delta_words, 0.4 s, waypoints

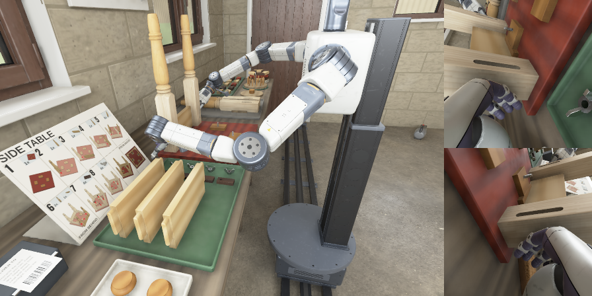R -166 466 1329, -57 82 5, -19 -8 -98, 62, tips 15 9 124, 21 84 126, 5 89 125, -13 85 121, -27 87 109. L -280 466 853, -53 82 22, -28 8 -96, 62, tips 15 -10 124, 21 -85 126, 4 -89 125, -12 -85 121, -27 -84 111. Base. Camera 1284, -2 47 88, 100 3 0

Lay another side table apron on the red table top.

R right 2 away 4 tipaway 0 close 1t500500500i500500500m499496500r500500500l500500500 L left 1 near 4 tipleft 1 close 1t500500500i500499500m500504501r500499500l499497499 B500499500
